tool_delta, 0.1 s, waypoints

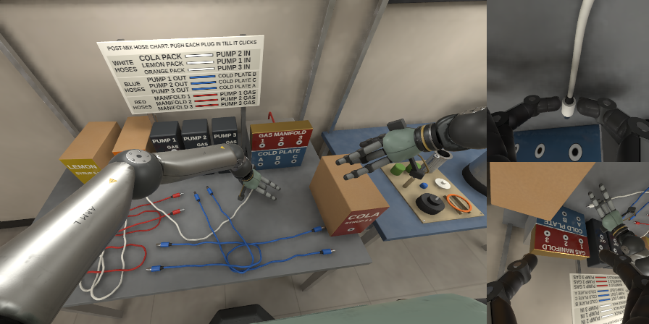R 330 407 403, -45 75 48, -74 0 -68, 75, tips 0 -47 145, 23 102 129, 0 46 146, -23 102 129. L 50 726 506, 27 92 29, -87 11 48, 16, tips 0 19 128, 23 -103 129, 0 -15 129, -23 -103 129. Base. Camera 738, 0 75 67, 100 0 0

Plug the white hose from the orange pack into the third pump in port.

R500500500500500500501t500500500i500500500m500500500r500500500 L502500511500500500496t500498499i500501501m500503500r500501501 B500500500
